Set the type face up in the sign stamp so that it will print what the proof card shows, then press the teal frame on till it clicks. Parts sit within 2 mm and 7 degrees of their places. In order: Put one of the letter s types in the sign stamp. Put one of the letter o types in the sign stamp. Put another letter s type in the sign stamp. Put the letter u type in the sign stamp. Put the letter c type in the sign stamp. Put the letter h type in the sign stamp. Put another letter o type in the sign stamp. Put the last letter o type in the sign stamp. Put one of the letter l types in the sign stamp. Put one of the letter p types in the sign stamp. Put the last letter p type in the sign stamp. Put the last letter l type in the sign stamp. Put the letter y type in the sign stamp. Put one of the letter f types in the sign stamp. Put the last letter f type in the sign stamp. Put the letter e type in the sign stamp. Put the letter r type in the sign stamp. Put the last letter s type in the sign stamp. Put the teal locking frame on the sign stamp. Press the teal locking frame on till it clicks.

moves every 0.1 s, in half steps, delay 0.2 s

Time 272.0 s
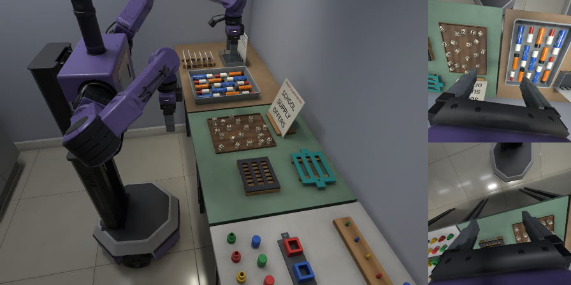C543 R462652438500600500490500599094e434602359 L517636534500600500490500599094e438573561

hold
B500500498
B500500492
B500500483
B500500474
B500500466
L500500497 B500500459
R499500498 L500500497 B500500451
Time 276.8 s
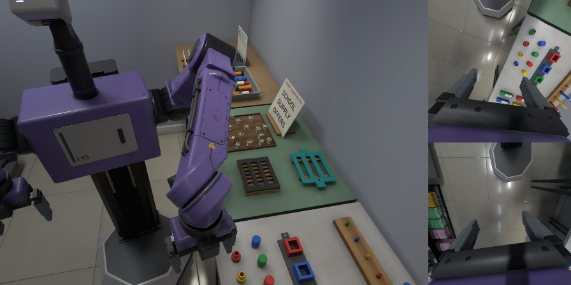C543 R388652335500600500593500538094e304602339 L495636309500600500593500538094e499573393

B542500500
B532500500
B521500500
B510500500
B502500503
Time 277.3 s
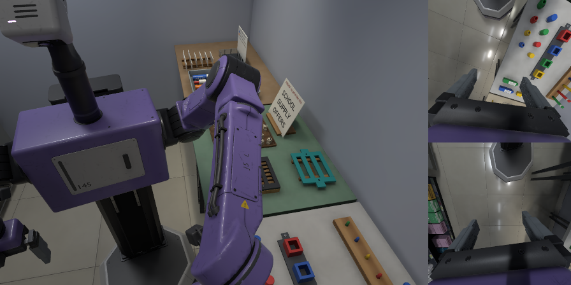C543 R398652310500600500593500538094e314602314 L505636284500600501593500538094e509573368

B500500510
B500500519
B500500528
B500500537
L504500502 B500500545
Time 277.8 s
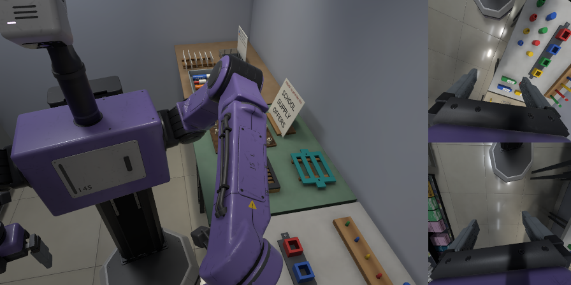C543 R400652309500600500591500541094e318602309 L509635287500600500591500541094e510573371

R501498502 B500500552
B500500558
B500500565
R503500500 B500500571
L503502500 B501500576
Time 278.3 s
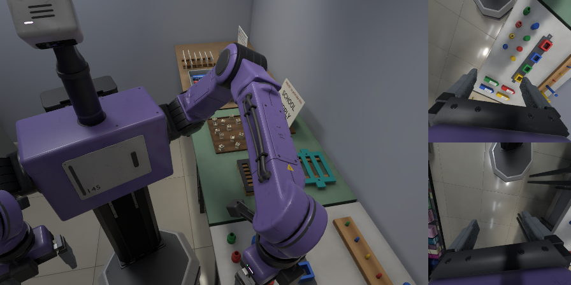C543 R417652308500600500583500556094e337602292 L528635306500600500583500556094e514573390

B501500579
R501500502 B500500583
B500500585
B500500587
B501500587
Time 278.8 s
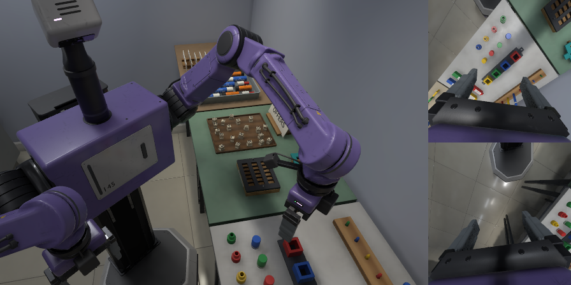C543 R442652311500600500564500577094e371602274 L549636340500600500564500577094e512573418

B500500587
B500500586
B500500584
B501500581
B501500577
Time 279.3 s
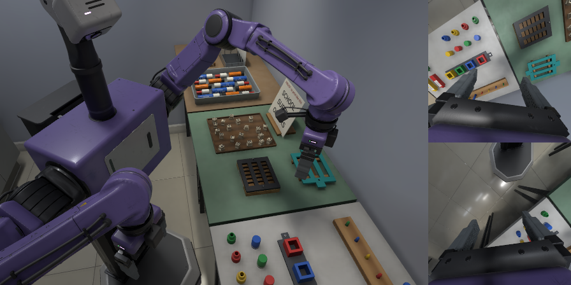C543 R468652324500600500537500593094e411602266 L561636384500600500537500593094e501573447

B500500572
B500500566
B500500560
B500500553
B500500546
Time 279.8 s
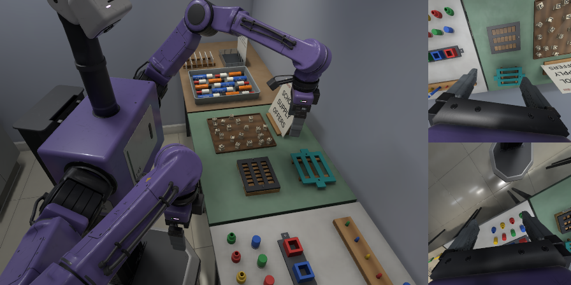C543 R484652338500600500514500599094e438602267 L560636419500600500514500599094e489573463

L500498497 B500500537
R500500497 B500500529
B500500521
R498500497 B500500513
L500500497
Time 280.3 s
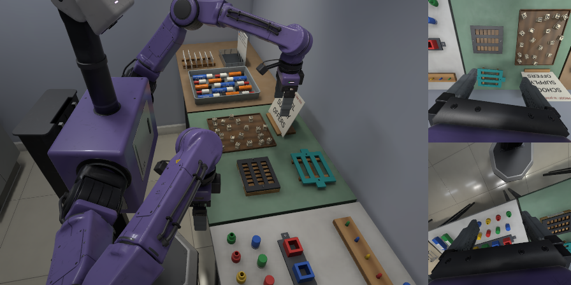C543 R492652349500600500498500600094e458602272 L555636441500600500498500600094e478573473

hold
hold
hold
hold
hold
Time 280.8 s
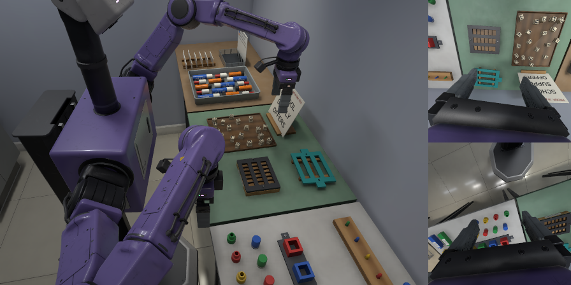C543 R493652351500600500496500600094e461602273 L554636443500600500496500600094e476573475

L493512507500492500460
L486530518500484500460
L473558534500468500460
L463584551500454500471
L450608565500440500500
L444622574500432500500e471490535
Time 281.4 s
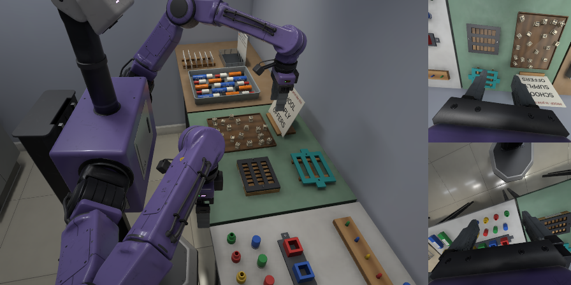C543 R493652350500600500496500600094e461602273 L552639445500600500489500599053e475572476

L440628577500428500500e475494530
L438632578500426500500e481498526
L436632580500424500500e490500517
L436632580500426500500
L440626577500428500500
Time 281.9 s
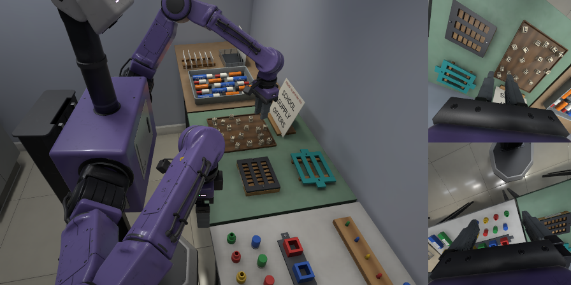C543 R493652351500600500496500600094e461602273 L542662459500600500448500585027e470571482

L445618571500434500500
L454594557500446500500
L467572543502460499500
L479552525502476499500
L489542513
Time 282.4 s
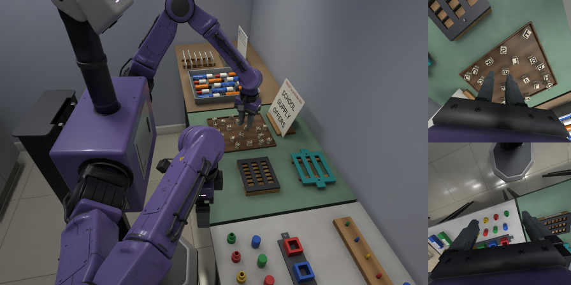C543 R493652351500600500496500600094e461602273 L531686473500600499415500553027e472572483

L496530505
L498520501
L501510502
L500506500
hold
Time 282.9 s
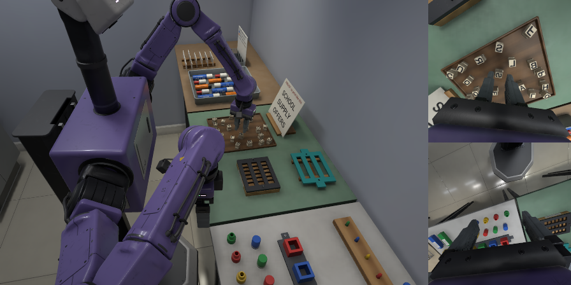C543 R493652351500600500496500600094e461602273 L528694476500600500410500544027e475575482

hold
hold
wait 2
L501520502
L503538500e522524507
L503548500e529530506
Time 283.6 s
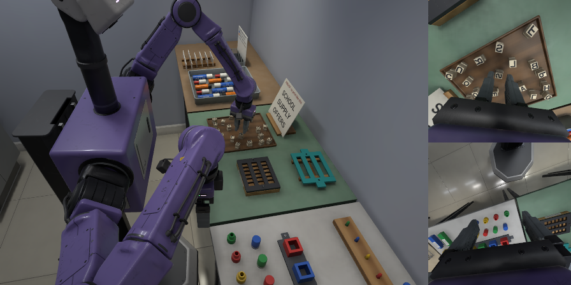C543 R493652351500600500496500600094e461602273 L528695476500600500410500544027e475575482

L503544500e525526504
L501534502
L500524500
L500514500
L500508500500500500486
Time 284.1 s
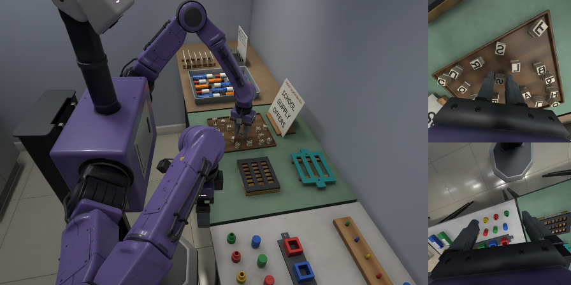C543 R493652351500600500496500600094e461602273 L529703476500600500410500544027e480580483

hold
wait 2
L498496501500500500494
L498472501
L499444498500502500500
L504426488500512500500
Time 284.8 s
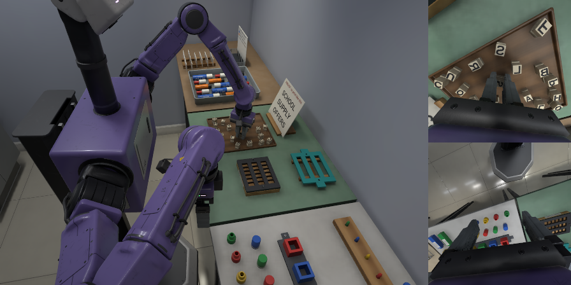C543 R493652351500600500496500600094e461602273 L529704476500600500410500544017e481580483

L505426472500528500500
L510442449500554500500
L515460428500580500500e493496507
L520478407501602502500e512512506
L524488395500616500500
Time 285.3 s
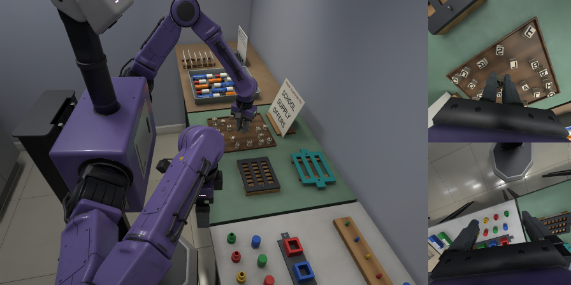C543 R493652351500600500496500600094e461602273 L529692473501600500416500554017e475575483

L523496388500622500500
L524498385498626501500
L525500384498626501500
L525500384498628501500e548546488
L525500384499628498500e549548482
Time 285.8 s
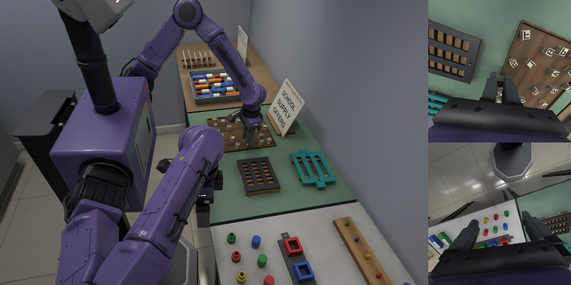C543 R493652351500600500496500600094e461602273 L534690454500600500475500597017e479578482

L524500385499628498500e549550480
L524500385499628498500e550552470
L524500385500626500500e549556465
L523500388500622500500
L522500396500612500500
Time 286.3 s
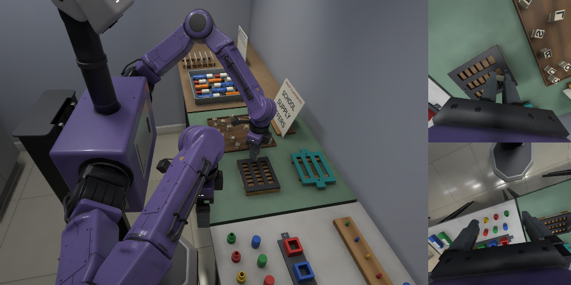C543 R493652351500600500496500600094e461602273 L539690429500600500563500577017e490589477

L517500417499592498500
L512500437497568500500
L506506464497542500500
L503514480
L501516494
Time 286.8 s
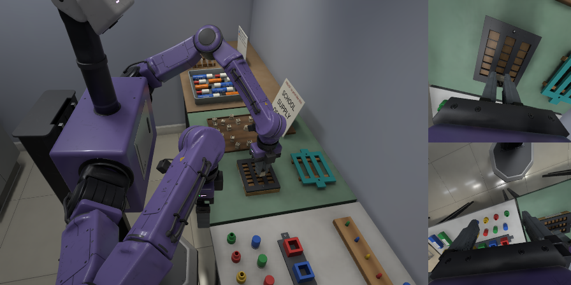C543 R493652350500600500496500600094e461602273 L543690412500600500597500523017e496597470

L500516497
L500510500
hold
hold
hold
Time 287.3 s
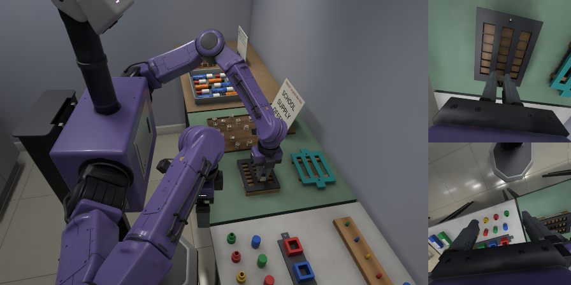C543 R493652351500600500496500600094e461602273 L543692411500600500599500517017e497599469

L500502500
hold
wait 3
L500510503
L500518503
L500526503
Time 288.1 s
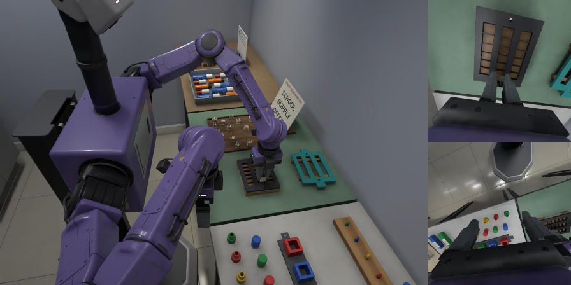C543 R493652351500600500496500600094e461602273 L543693410500600500599500517017e497599469

L500526503e507516500
L501524502e507516500
L501520502e506514501
L501516502e506512498
L503514500
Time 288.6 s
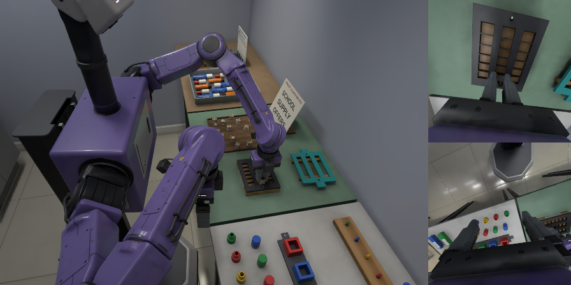C543 R493652351500600500496500600094e461602273 L543698411500600500599500517017e498602469

hold
hold
hold
hold
L501500502502500499510
hold
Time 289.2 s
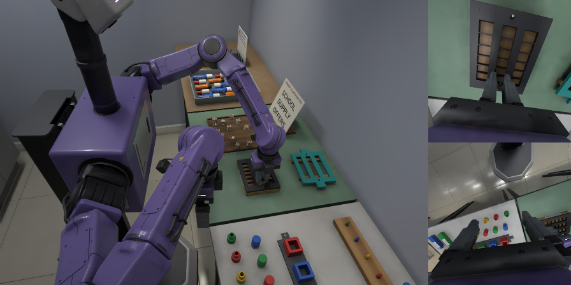C543 R493652351500600500496500600094e461602273 L543699411500600500599500517017e499603469

hold
L500500500500500500500
L500490500
L500474500
L501466509
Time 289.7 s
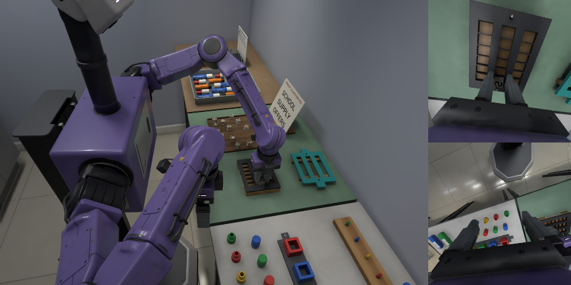C543 R493652351500600500496500600094e461602273 L543699411500600500599500517027e499603469

L502470523500498500500
L505480553500494500500
L508490587500488500500e481490563
L513494618500484500500e474494585
L515498642500482500500
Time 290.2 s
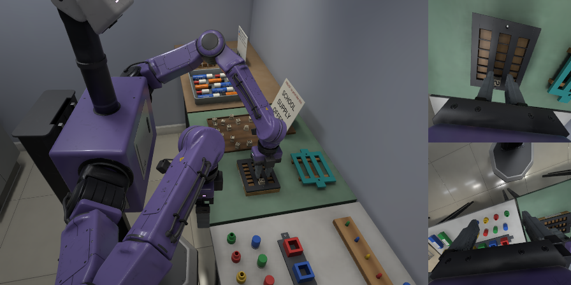C543 R493652350500600500496500600094e461602273 L544695415500600500598500518027e497600471

L517498655500480500500
L516500660500480500500
L515500663501480502500e456510593
L515500663501480502500
L516502660501480502500
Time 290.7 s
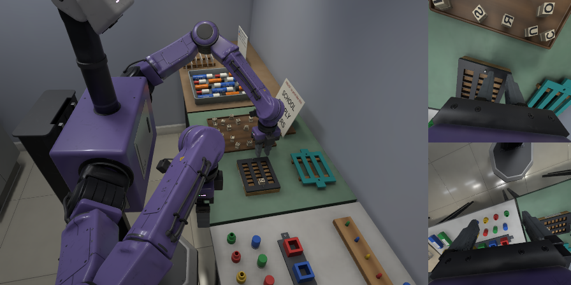C543 R493652351500600500496500600094e461602273 L547694443500600500595500530027e491599488

L516502653500480500500
L513502633500482500500
L510502603502486499500
L505510570e484516526
L502520538
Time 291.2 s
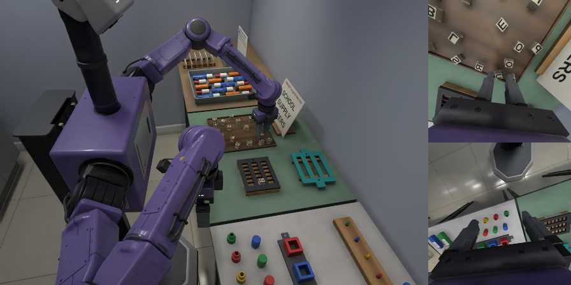C543 R493652351500600500496500600094e461602273 L550694472500600499591500542027e483601503

L502526516501498502500
L501524504
L501516502
hold
hold
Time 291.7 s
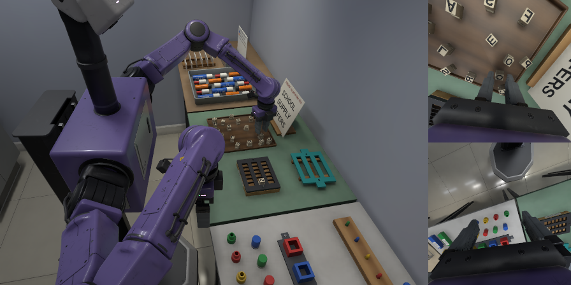C543 R493652351500600500496500600094e461602273 L551698479500600500589500545027e481604506

hold
hold
L500514500
L500526500
L500534503
L501530502
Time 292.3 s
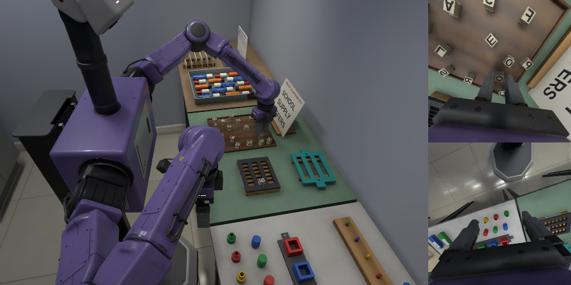C543 R493652351500600500496500600094e461602273 L551699479499600500589500545027e482605506

L498522501
L500512500499500498486
L500504500
hold
hold
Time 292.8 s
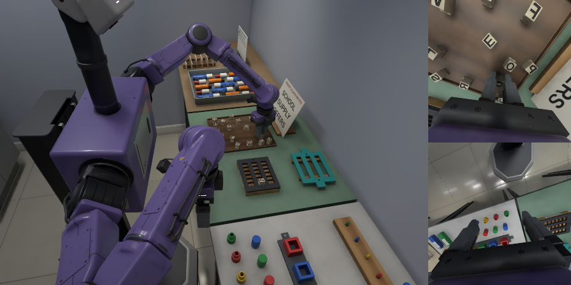C543 R493652351500600500496500600094e461602273 L551704479500600500589500545017e483607506

L500496500
L500472500500500500494
L499444498
L496426483500502500500e482466503
L489426461500504500500e486466498
L482442427501508502500e498468484
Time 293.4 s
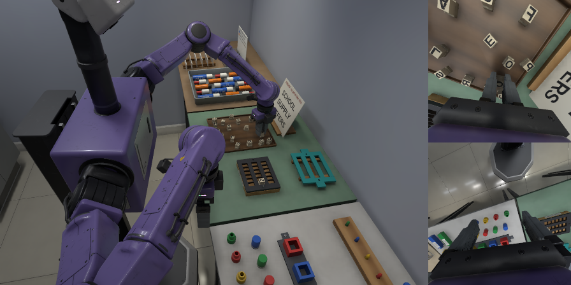C543 R493652351500600500496500600094e461602273 L551700479500600500589500545017e482605506

L474460394501512502500
L467476364501516502500
L462488346500520500500
L459496335500520500500e538476429
L457498332500522500500e540482422
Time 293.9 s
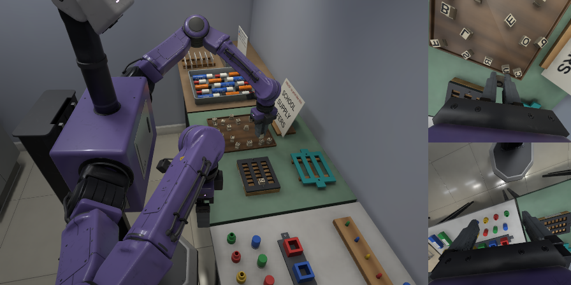C543 R493652351500600500496500600094e461602273 L547690462500600500592500539017e482599502

L458500331498522501500
L460500332498522501500
L459502338497520500500
L461500349497518500500e532498406
L468500378497514500500
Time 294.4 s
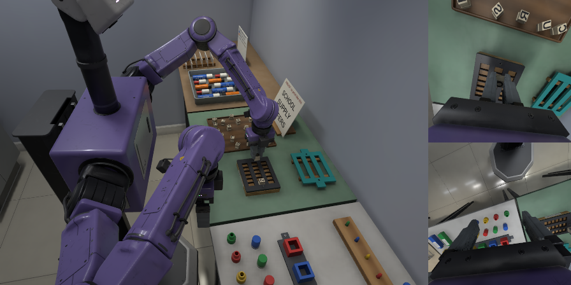C543 R493652351500600500496500600094e461602273 L539690430500600501597500525017e490594487

L477500409498510501500
L486508446498506501500
L494514475
L499516491
L499514498
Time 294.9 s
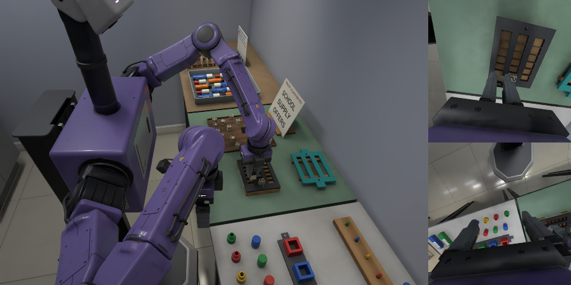C543 R493652350500600500496500600094e461602273 L534690410499600500598500517017e494594472

L500510500
hold
L500504500
hold
hold
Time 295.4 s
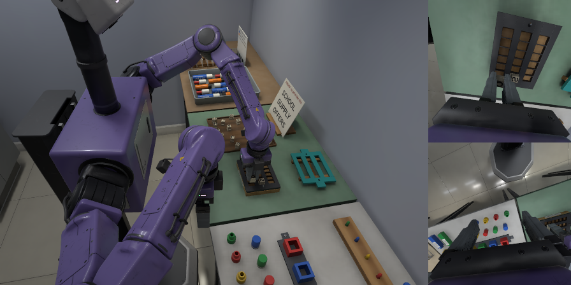C543 R493652351500600500496500600094e461602273 L534693409499600500599501517017e495595470

hold
L498510501
L500520503
L500528503
L501528502
L500524500
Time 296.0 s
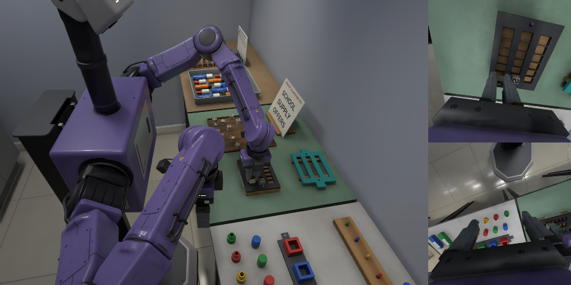C543 R493652351500600500496500600094e461602273 L534695409499600500599501517017e496596470

L500520500
L500516500
L501514502
hold
L503504500
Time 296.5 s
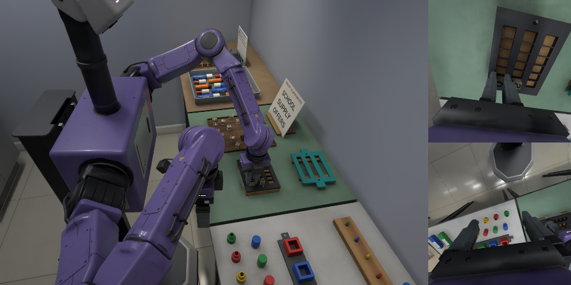C543 R493652351500600500496500600094e461602273 L534699409499600500599501517017e497598469

hold
hold
hold
L503500500502500499510
hold
hold
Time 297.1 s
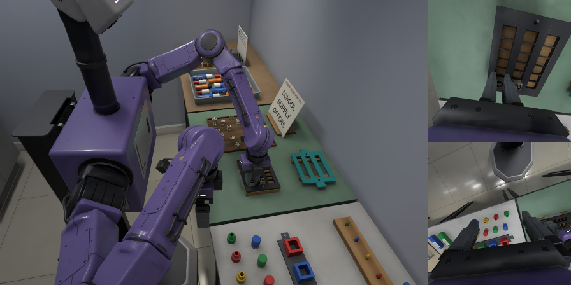C543 R493652351500600500496500600094e461602273 L534700409499600500599501517017e497599469

hold
L498490501e499500508
L498474501
L497466507500508500500
L497468517500520500500
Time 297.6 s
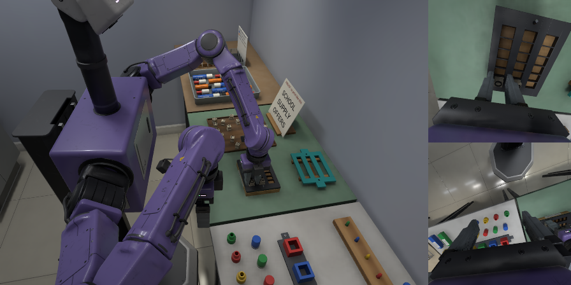C543 R493652351500600500496500600094e461602273 L534699409500600501599500517027e497599469

L495480535500542500500
L491488556500568500500
L488494577498592501500e483522593
L484498592500610500500e476532608
L484500602500620500500e469538615
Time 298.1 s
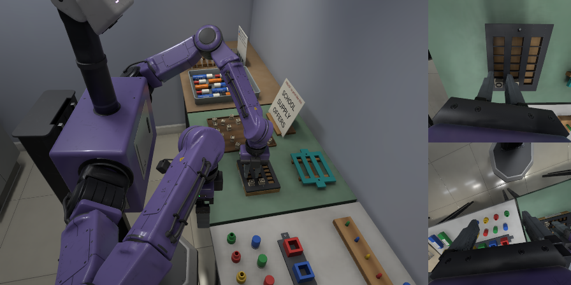C543 R493652350500600500496500600094e461602273 L533694415500600500600500494027e495597475

L484500605500626500500e461542614
L484500605500628500500
L482500606500630500500
L482500606502630499500
L483500608502630499500e436544590
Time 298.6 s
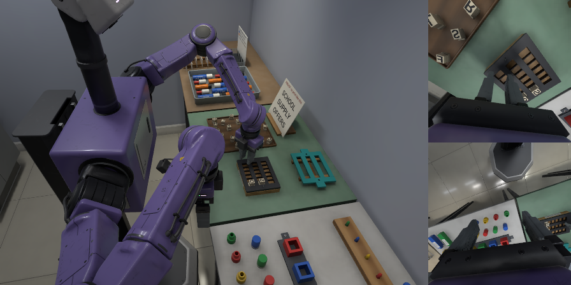C543 R493652351500600500496500600094e461602273 L530694434500600500565500424027e489604496

L482500603503626500500e433548585
L485500599501620502500e433546575
L487502585501604502500
L489504567500582500500
L492510545500556500500
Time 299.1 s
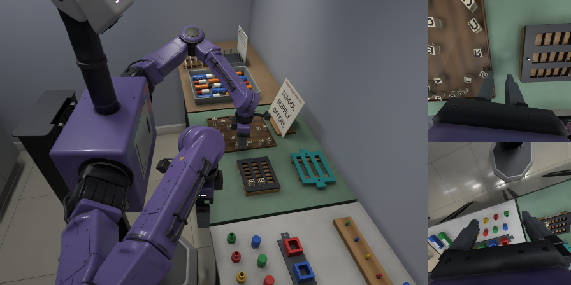C543 R493652351500600500496500600094e461602273 L527694454500600500486500401027e477612514

L495520523
L498526511
L500524503
L501518502
hold
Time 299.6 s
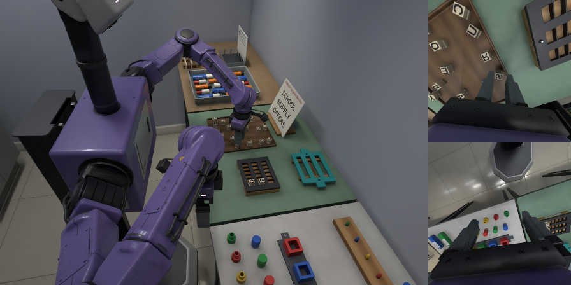C543 R493652351500600500496500600094e461602273 L526697461500600500457500410027e471617520

hold
hold
hold
L500514500
L500526500500502500500
L500534500
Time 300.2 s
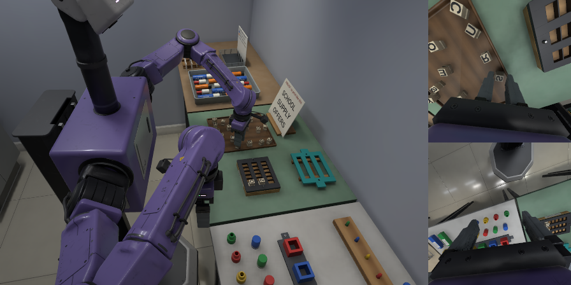C543 R493652351500600500496500600094e461602273 L526699461500600500457500410027e471617519

L500530500
L500520500
L500510500500500500486
hold
hold
